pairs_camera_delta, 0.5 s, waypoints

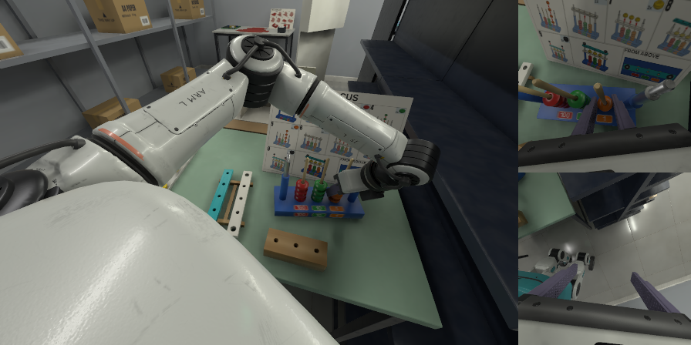R 366 288 -1, 0 72 70, 70 50 -52, 128. L 230 55 559, -8 28 96, 98 -12 12, 35. Base. Head 46 44. Camera 493, 0 -72 -69

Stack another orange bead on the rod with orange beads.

R: position x=+0 y=+0 z=+0 | L: position x=+0 y=-7 z=-7 rotation rx=-0.1 ry=+0.0 rz=+0.0 grip=+15 | base forward=+0 left=+0 turn_left=+0.0
